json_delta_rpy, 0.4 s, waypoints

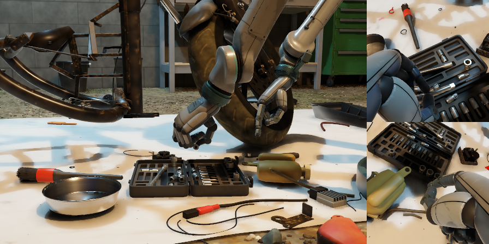R 460 16 113, -35 6 -93, 80 54 -27, 0, tips 32 78 94, 29 110 116, 5 29 74, -8 26 69, -19 28 64. L 586 239 87, 5 -36 -93, -81 -56 17, 0, tips 17 -38 104, 19 -54 103, 7 -34 79, -8 -29 71, -17 -31 63. Camera 127 1023 294, 52 -84 -16, -85 -53 0

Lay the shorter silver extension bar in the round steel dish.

{"right": {"position": {"x": 0.8, "y": -0.6, "z": 0.4}, "rotation": {"roll": -0.2, "pitch": -0.3, "yaw": 0.1}, "thumb": {"thumb_x": 0.2, "thumb_y": -0.1, "thumb_z": 0.9}, "index": {"index_x": -0.4, "index_y": -0.8, "index_z": -0.2}, "middle": {"middle_x": 0.0, "middle_y": -0.1, "middle_z": 0.4}, "ring": {"ring_x": -0.4, "ring_y": -0.2, "ring_z": 0.3}, "little": {"little_x": 0.5, "little_y": 0.0, "little_z": 0.1}}, "left": {"position": {"x": 41.3, "y": 84.8, "z": 10.0}, "rotation": {"roll": 4.0, "pitch": -2.0, "yaw": 0.2}, "thumb": {"thumb_x": 0.0, "thumb_y": -2.1, "thumb_z": -1.8}, "index": {"index_x": 0.0, "index_y": 2.7, "index_z": -1.5}, "middle": {"middle_x": -0.1, "middle_y": 0.1, "middle_z": -0.2}, "ring": {"ring_x": -0.2, "ring_y": 0.1, "ring_z": -1.1}, "little": {"little_x": 0.7, "little_y": -0.2, "little_z": 0.4}}}
